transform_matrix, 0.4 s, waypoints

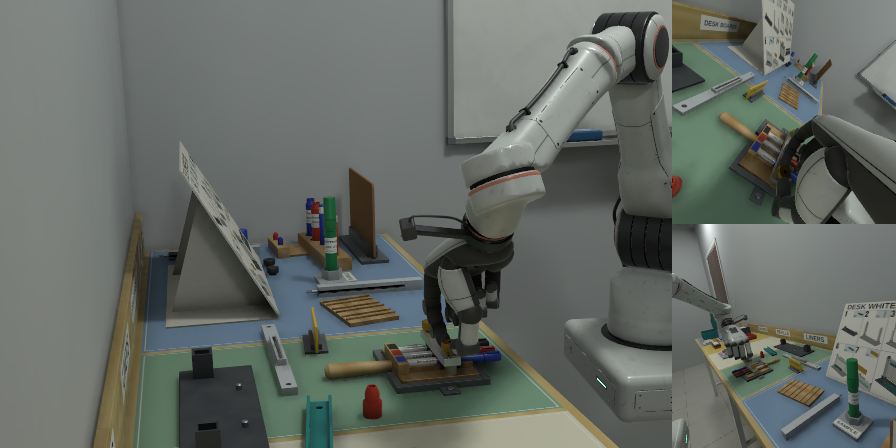R 464 289 44, 0 1 -100, 12 -99 -1, 7, tips 21 45 155, 29 84 156, 9 63 98, -14 59 88, -31 57 80. Base. Camera 683 1458 483, -5 -98 -21, -100 6 -3
matrix: 0.993 0.120 -0.001 0.464 0.120 -0.993 0.008 0.289 0.000 -0.008 -1.000 0.044; gripper: 0.007; thumb: 0.021 0.045 0.155; index: 0.029 0.084 0.156; middle: 0.009 0.063 0.098; ring: -0.014 0.059 0.088; little: -0.031 0.057 0.080
base: 0.000 0.000 0.000

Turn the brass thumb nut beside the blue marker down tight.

matrix: 0.993 0.120 -0.002 0.464 0.120 -0.993 0.009 0.289 -0.001 -0.009 -1.000 0.044; gripper: 0.013; thumb: 0.025 0.040 0.154; index: 0.025 0.090 0.156
